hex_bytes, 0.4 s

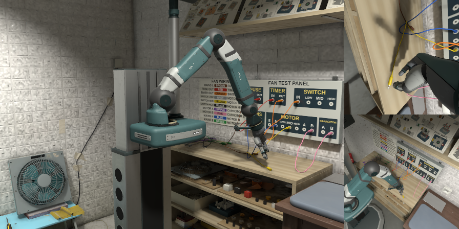R 433 396 1413, 20 85 -48, 45 36 82, 12, tips 15 27 125, 15 66 125, 6 44 74. Base. Camera 457, 0 14 99, 100 1 0

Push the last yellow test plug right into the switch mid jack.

7958318687B39A5B2EDF7800800800800800800800800800800800800
